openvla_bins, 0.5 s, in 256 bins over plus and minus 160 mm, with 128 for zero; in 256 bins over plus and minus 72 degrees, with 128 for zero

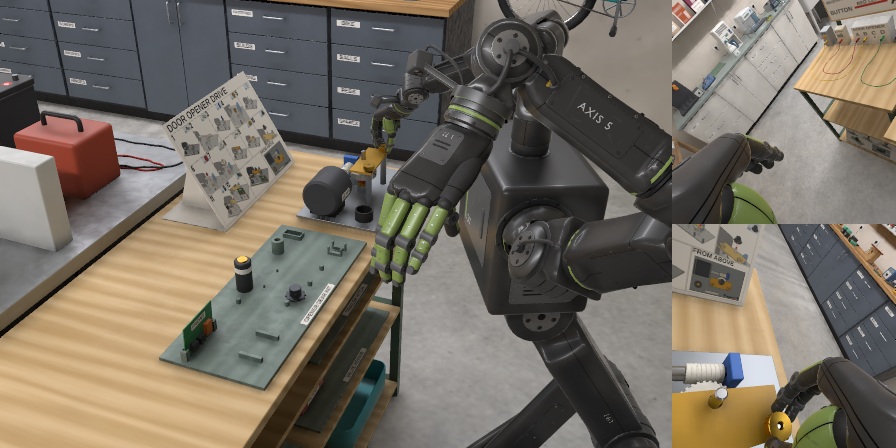R 129 -209 1945, -1 87 50, -48 -44 75, 20, tips 14 29 124, 23 64 125, 6 64 125, -10 43 56, -22 42 51. L 91 24 800, 1 86 50, 74 -35 58, 96, tips 15 12 123, 21 -106 124, 4 -106 125, -13 -107 122, -28 -104 102. Base. Camera 939, -1 -86 -51

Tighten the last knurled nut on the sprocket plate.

127 129 129 127 200 170 13 128 128 128 128 128 128 128 128 128 128 128 128 128 128 128 128 128 128 128 128 128 255 128 128 128 128 128 128 128 128 128 128 128 128 128 128 128 128 128 128
